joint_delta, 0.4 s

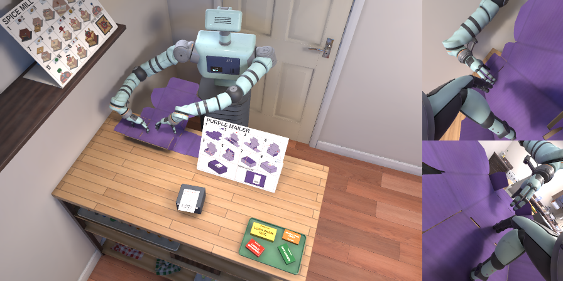R joints 16 62 1 83 133 -108 -42, 416 -433 903, 2 3 -100, 22 98 3, 81, tips 13 -10 103, 17 89 104, 4 90 105. L joints 94 -5 -77 45 123 -55 -27, 444 -264 952, 7 -7 -100, 14 99 -6, 81, tips 13 10 103, 18 -89 104, 4 -90 105. Torso joints 269. Base. Camera 1622 237 2446, -60 -13 -79, -17 98 -3

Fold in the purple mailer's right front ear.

R504491492490488500494491t497504500i500500499m499494503 L481428533371530435394500t500500500i500500500m500500500
